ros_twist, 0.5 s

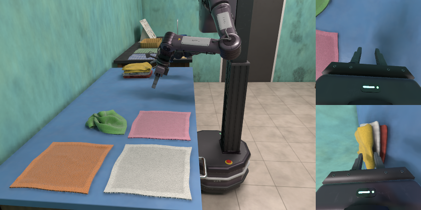R 462 -230 837, 93 6 -36, -36 -3 -93, 34. L 390 297 862, 37 0 -93, -1 -100 0, 40. Base. Camera 233 1519 1285, 11 -91 -41, -99 -10 -4

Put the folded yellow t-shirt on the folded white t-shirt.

right_twist: {linear: {x: -0.056, y: -0.002, z: 0.005}, angular: {x: 0.00, y: 0.00, z: 0.00}}
right_gripper: {position: 0.034}
left_twist: {linear: {x: 0.000, y: 0.000, z: 0.000}, angular: {x: 0.00, y: 0.00, z: 0.00}}
left_gripper: {position: 0.040}
cmd_vel: {linear: {x: 0.000, y: 0.000}, angular: {z: 0.000}}
